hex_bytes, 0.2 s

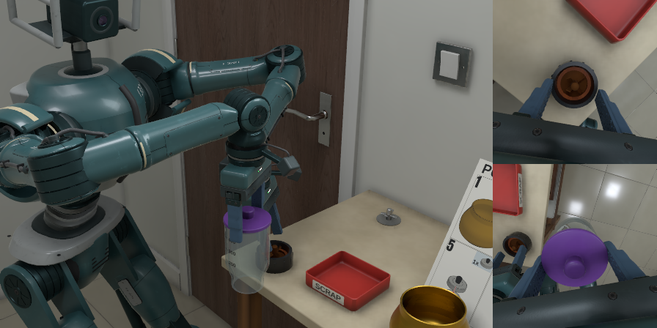R -5 567 966, 0 100 0, -40 0 -92, 82. L 45 718 1159, 26 96 -10, -34 0 -94, 63. Base. Camera 781, 0 43 90, 100 1 0

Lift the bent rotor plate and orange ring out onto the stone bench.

8008008008008008005C884180D7D68005F77FC8AE800800800
